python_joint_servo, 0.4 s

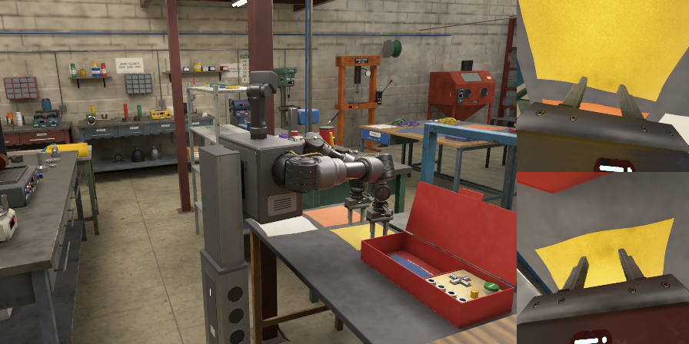R joints 86 -1 -113 55 -68 10 67, 608 -70 39, 0 0 -100, -99 14 0, 55. L joints 90 0 -127 52 -59 22 -130, 638 117 38, 0 0 -100, -99 15 0, 55. Torso joints 773. Base. Camera -631 -1328 773, 44 86 -25, 89 -46 -3
right.servo_j([1.506, -0.018, -1.981, 0.964, -1.191, 0.174, 1.173])
right.gripper.move(0.055)
left.servo_j([1.566, -0.006, -2.223, 0.907, -1.027, 0.382, -2.270])
left.gripper.move(0.055)
torso.move(0.773)
base.move(0.000, 0.000, 0.000)

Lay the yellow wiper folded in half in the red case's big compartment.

right.servo_j([1.490, -0.018, -1.989, 0.949, -1.178, 0.170, 1.163])
left.servo_j([1.547, -0.016, -2.232, 0.885, -1.017, 0.383, -2.274])
